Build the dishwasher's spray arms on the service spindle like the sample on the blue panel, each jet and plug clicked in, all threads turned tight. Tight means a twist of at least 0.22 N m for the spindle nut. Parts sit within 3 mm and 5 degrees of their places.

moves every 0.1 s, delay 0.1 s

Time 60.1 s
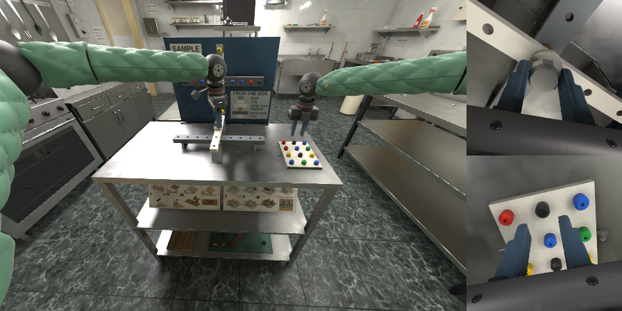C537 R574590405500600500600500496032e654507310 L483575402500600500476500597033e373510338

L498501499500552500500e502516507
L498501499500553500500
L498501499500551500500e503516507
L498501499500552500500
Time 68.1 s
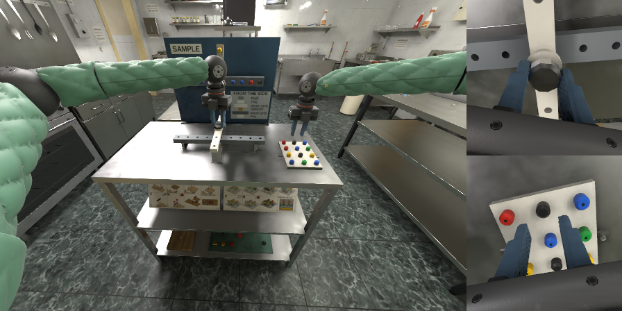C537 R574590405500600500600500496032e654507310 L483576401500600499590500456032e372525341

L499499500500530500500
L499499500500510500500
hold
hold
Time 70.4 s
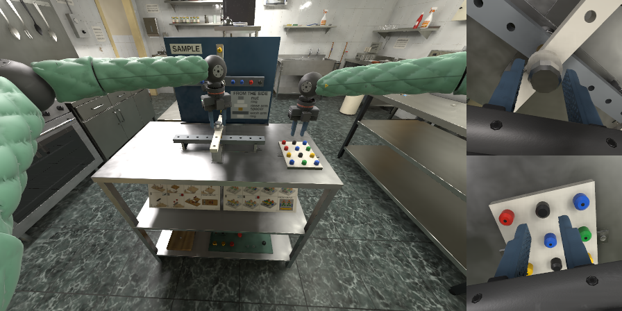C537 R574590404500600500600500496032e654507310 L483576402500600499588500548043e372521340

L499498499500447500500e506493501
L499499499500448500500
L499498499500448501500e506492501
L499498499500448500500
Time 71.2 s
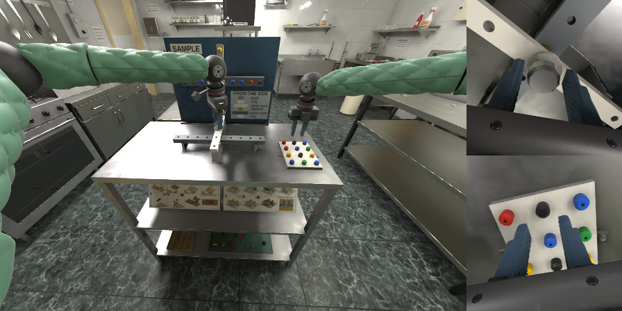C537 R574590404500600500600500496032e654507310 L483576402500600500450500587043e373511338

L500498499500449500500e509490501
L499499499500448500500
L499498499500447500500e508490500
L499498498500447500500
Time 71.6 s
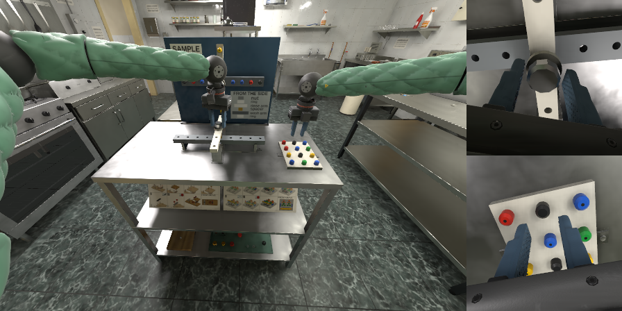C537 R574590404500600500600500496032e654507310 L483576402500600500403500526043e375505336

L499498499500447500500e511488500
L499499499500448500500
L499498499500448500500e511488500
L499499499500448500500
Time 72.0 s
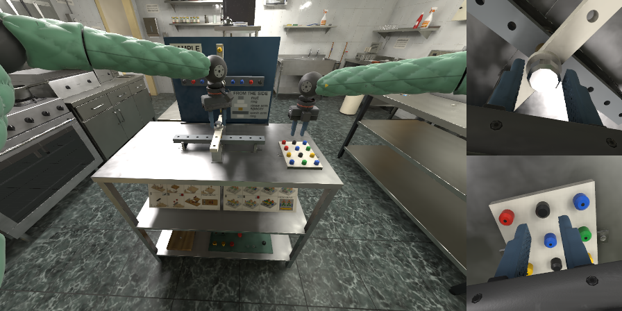C537 R574589404500600500600500496032e654507310 L483576402500600500414500449043e378498334

L499498499500447500500e513486500
L499499498500447500500
L499497499501447500500e515485499
L499499499500451500500
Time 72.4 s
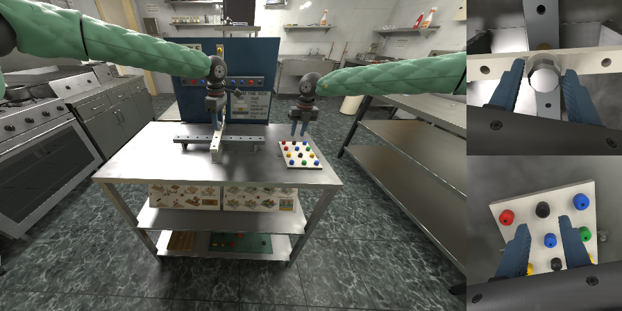C537 R574590404500600500600500496032e654507310 L483577402500600500486500401043e382488331

L499498499500470500500
hold
hold
hold
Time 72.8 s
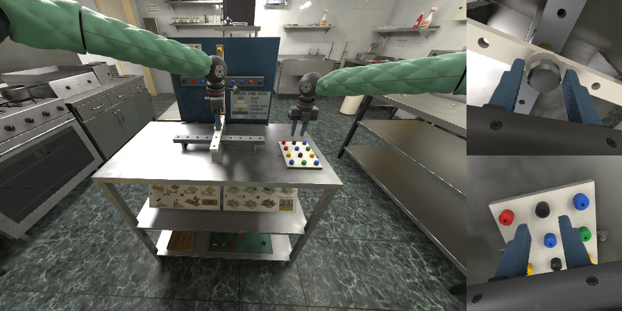C537 R574590405500600500600500496032e654507310 L483577402500600499513499401043e383486331

L499498499500506500460e505505506
L499498499500514500460
L499499499500530500460
L499499499500545500465e495522511
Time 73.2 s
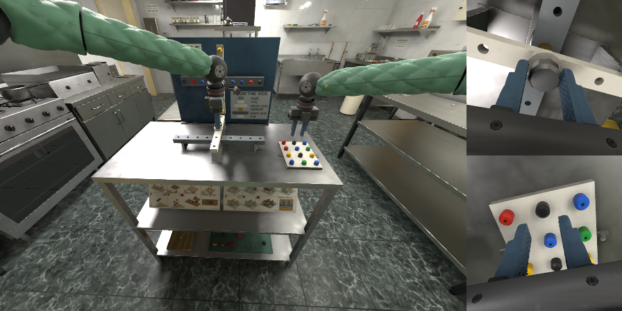C537 R574590405500600500600500496032e654507310 L483576402499600499497499400033e383486331

L499499499500552499500
L499499499500553499500e495524511
L499499499500552500500
L499500499500552500500e497522510
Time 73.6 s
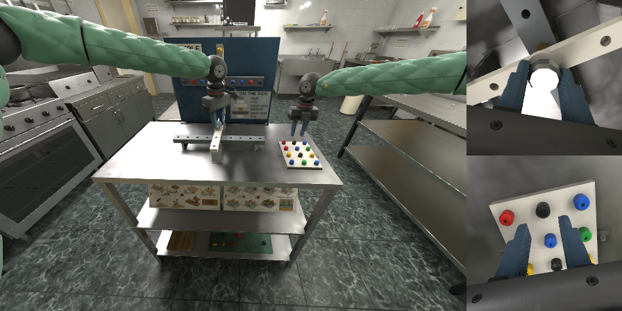C537 R574590404500600500600500496032e654507310 L483576402500600500428499430032e379494333

L499500499500553499500
L499500498500552499500e498521509
L499500498500553499500
L499500498500553499500e499521509
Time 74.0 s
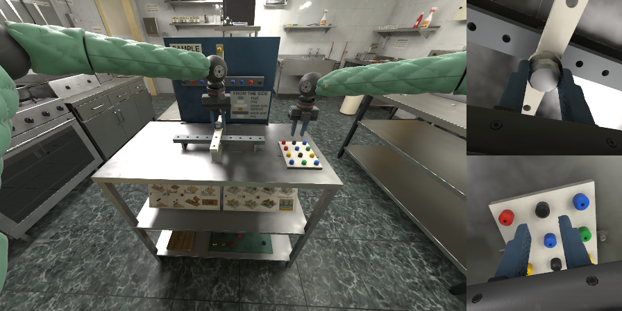C537 R574590404500600500600500496032e654507310 L483576402500600500400500503032e376501335

L498500498500552499500
L498500498500552499500e499520508
L498500498499553499500
L498500498499553500500e501518508
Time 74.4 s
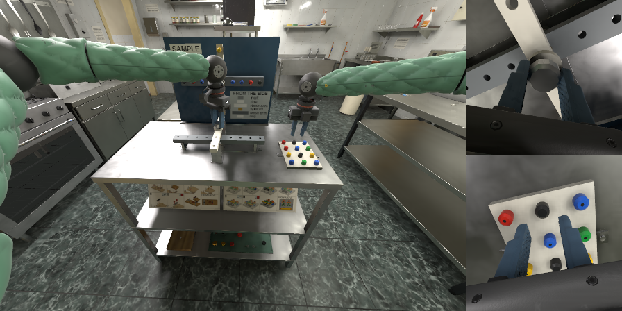C537 R574590404500600500600500496032e654507310 L483576402500600500431500573032e374508337

L498500498499553500500
L498500499499553500500e502517507
L498500499499553500500
L498500499499553500500e502516507
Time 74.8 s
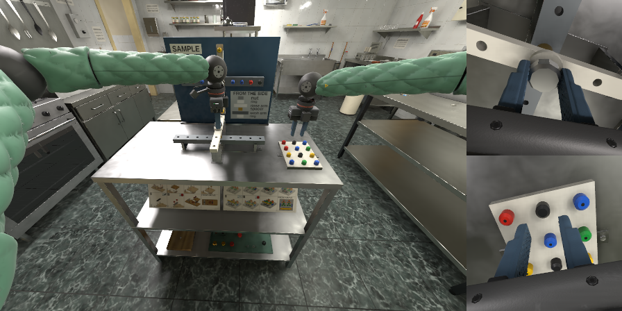C537 R574590404500600500600500496032e654507310 L483576402500600500504500600032e373513339

L498500499499552500500
L498500499499553500500e502515506
L498500499499553500500
L498500499500553500500e503515506
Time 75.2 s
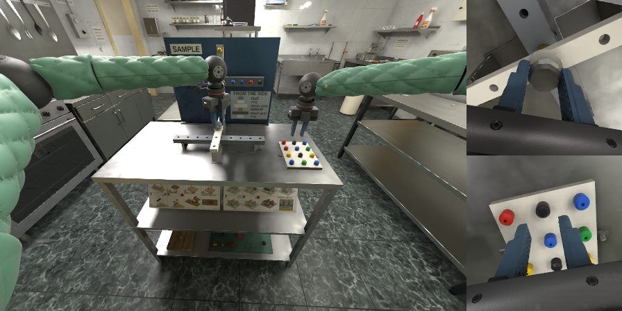C537 R574590405500600500600500496032e654507310 L483576402500600500574500567032e372519340

L498500499500552500500
L498500499500551500500e503512505
L498500499500553500500
L498500499500552500500e505512506
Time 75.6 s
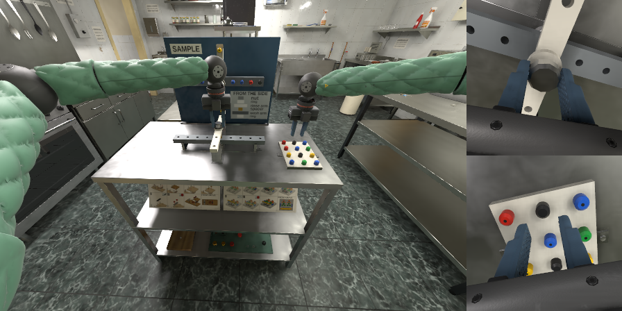C537 R574590405500600500600500496032e654507310 L483576402500600500600500494032e372523341

L498500499500552500500
L498500499500549500500e504512505
L498500499500530500500
hold
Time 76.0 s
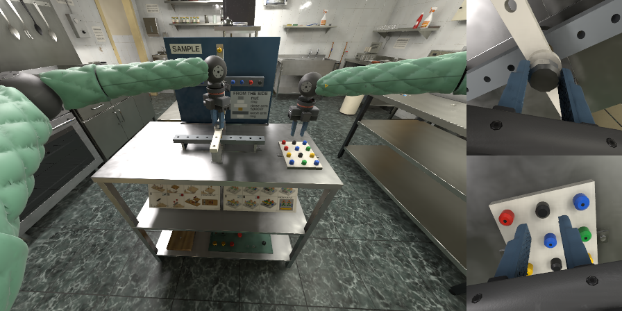C537 R574590404500600500600500496032e654507310 L483576402500600500570500429032e371527342

hold
L499500499500500500500
hold
L499500499500499500511
L499500499500494500500
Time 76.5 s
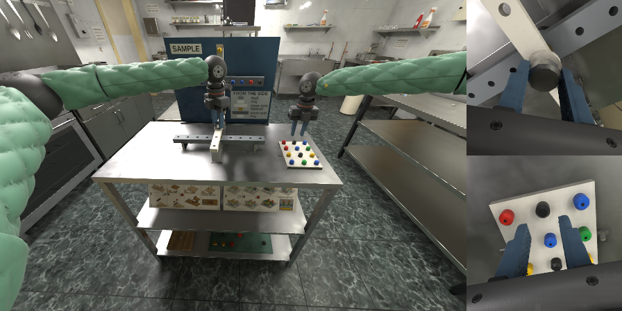C537 R574590405500600500600500496032e654507310 L483576402500600500567500426032e372527342

L499500499500485500500
L499499499500469500500e504498502
L499498499500455500500
L499498499500450500500e504494501
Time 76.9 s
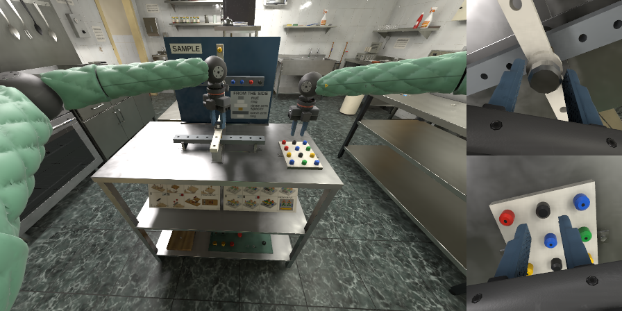C537 R574590404500600500600500496032e654507310 L483577402500600499584500445043e372526342

L499499499500449500500
L499498498500448500500e505493501
L499499498500448500500
L499497499500448500500e506494502
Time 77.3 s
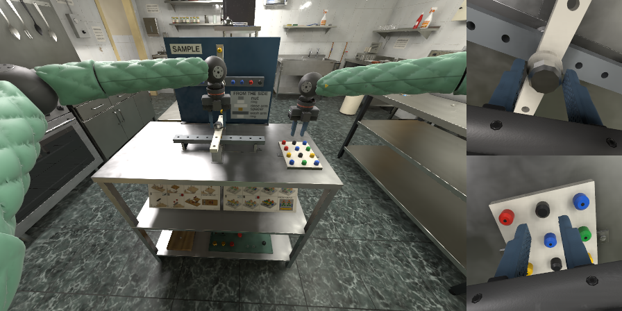C537 R574590404500600500600500496032e654507310 L483577401500600499598500520043e372522341

L499499499500448500500
L499499499500447500500e506492501
L499498499500448500500
L499497499500448500500e507494502
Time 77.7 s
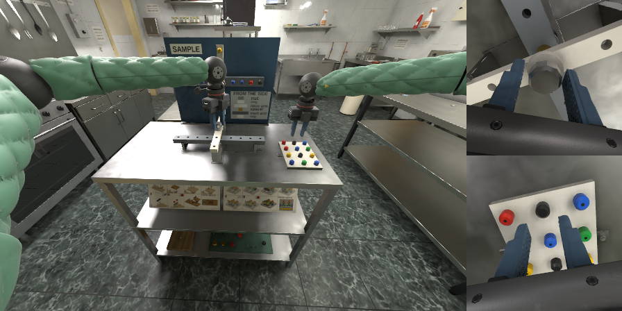C537 R574590404500600500600500496032e654507310 L483577402501600500555500584043e372518340

L499499499500448500500e507491501
L499499499500447500500
L499498499500448500500e508493502
L499498499500447500500
